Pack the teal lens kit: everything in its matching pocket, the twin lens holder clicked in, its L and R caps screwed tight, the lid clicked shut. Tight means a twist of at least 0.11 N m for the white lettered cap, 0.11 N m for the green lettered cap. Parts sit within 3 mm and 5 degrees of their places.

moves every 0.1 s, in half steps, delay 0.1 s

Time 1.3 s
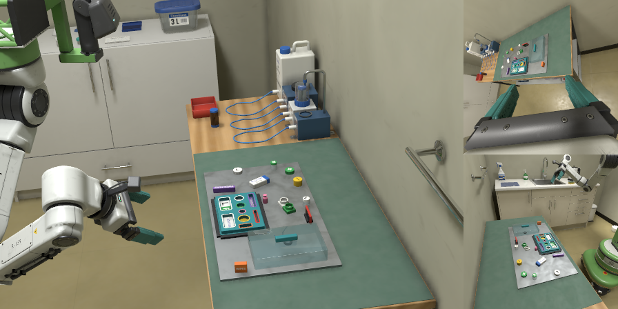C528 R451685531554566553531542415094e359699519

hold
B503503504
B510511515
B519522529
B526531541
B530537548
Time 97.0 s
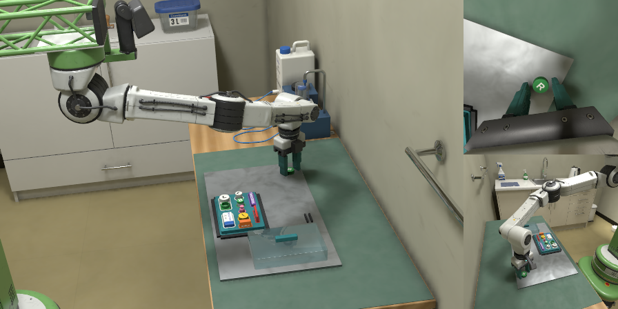C528 R535763705500600500580500560044e489678642

hold
R500498500
hold
hold
R500498500500500500495
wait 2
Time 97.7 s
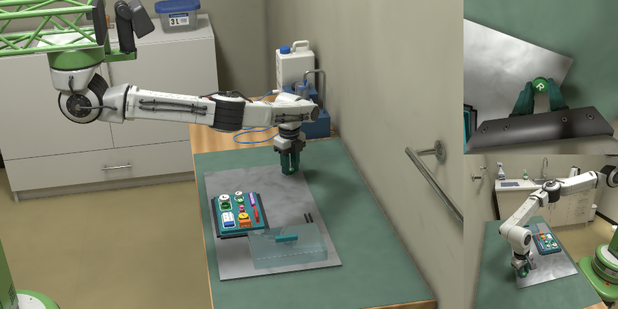C528 R535763705500600500580500560030e489677642

hold
R500480500
R500460500
R500448500
R495448497
R479452480500498500500
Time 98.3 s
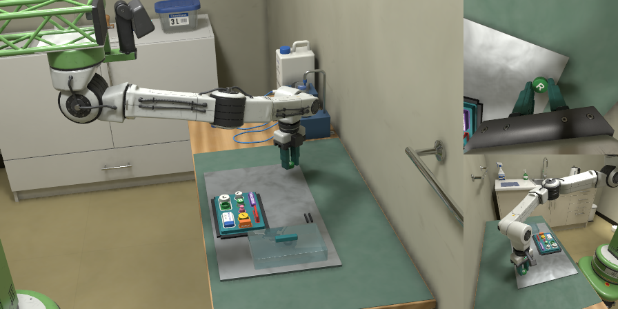C528 R535756705500600500580500560030e490674640

R461456459500496500500
R446472440500494500500
R435488434499494502500
R431498430499494502500
R431500430499494502500
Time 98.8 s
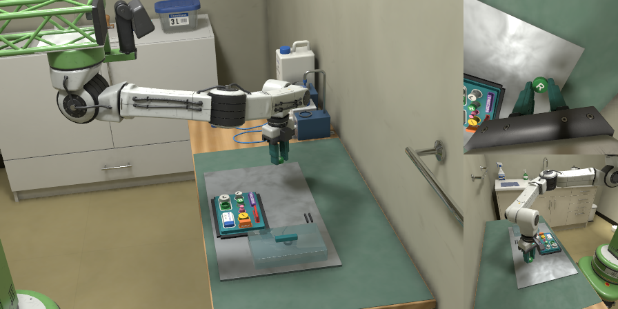C528 R522747693501600500578499563030e489665618

R432500428499494502500e478496414
R432500428499494502500e474498416
R429500429e472488420
R429500429500496500500e469486425
R431498430500494500500
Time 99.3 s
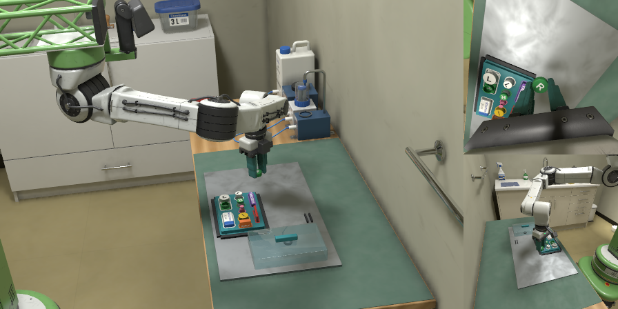C528 R504747674501600500575500567030e482662596

R434500429499494502500
R433504431499494502500
R433508433499494502500
R447520447
R463530463500496500500
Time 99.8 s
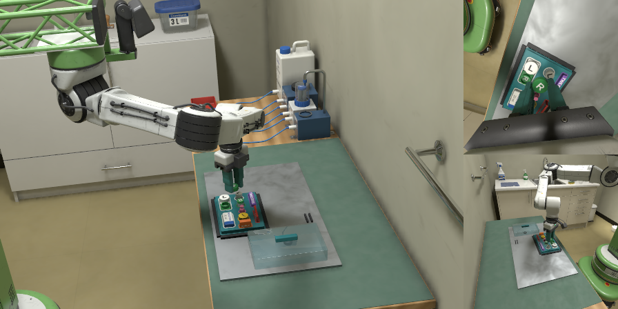C528 R487748656500600500571500571030e472660579

R481530481
R494522494
R500516500
R500510500
hold
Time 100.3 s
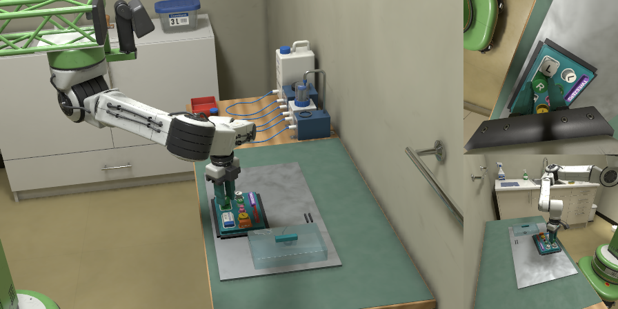C528 R483755652500600500570500572030e471663578

hold
hold
R501500498
R501502498
R501506498
R500508500
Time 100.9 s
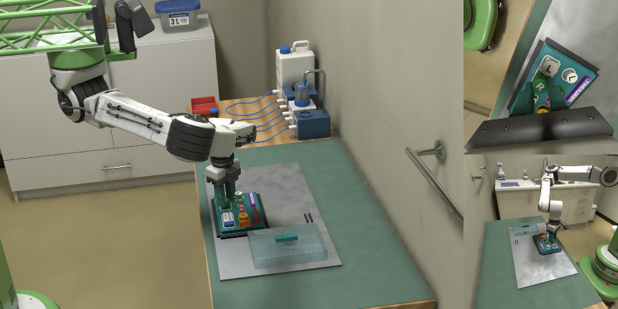C528 R483755652500600500570500572030e471663578

R500510500
R499512502
hold
hold
hold
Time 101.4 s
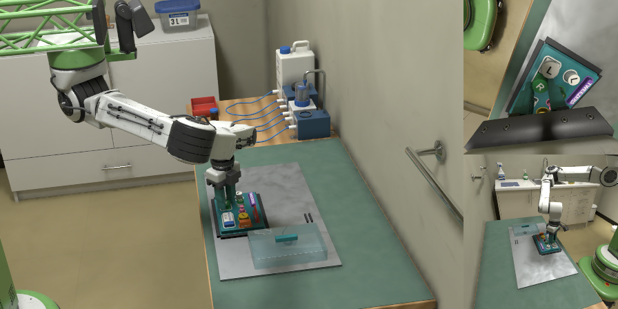C528 R483757652500600500570500572030e471665578

R498500499502538501500
R498500499502576501500
R496500498500594500500e484536487
R496500498500594500500
R496500498501594498500
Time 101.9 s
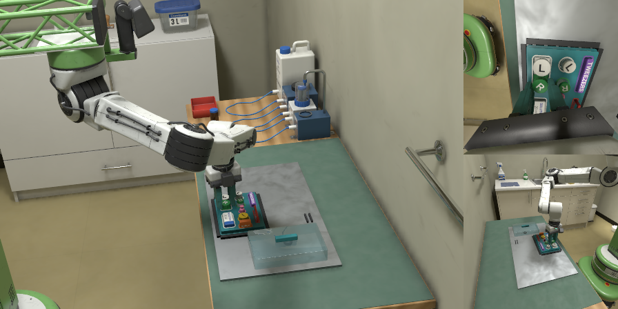C528 R483757652500600500598500519030e468670576

R497500501501594498500
R497500501500594500500
R497500501500588500500
R497500501501556498500
R500500500501522498500
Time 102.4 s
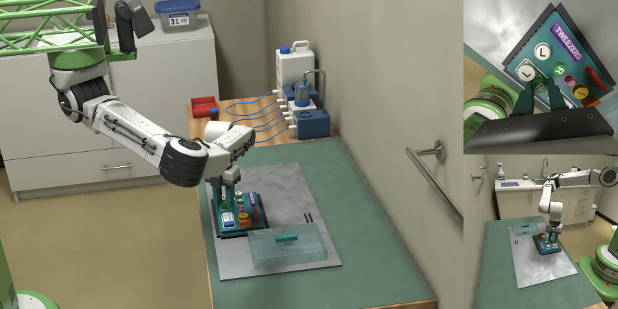C528 R482758652500600500585500447030e465677574

hold
hold
R500500500500500500510
R500500500500500500504
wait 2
R500500500500494500500
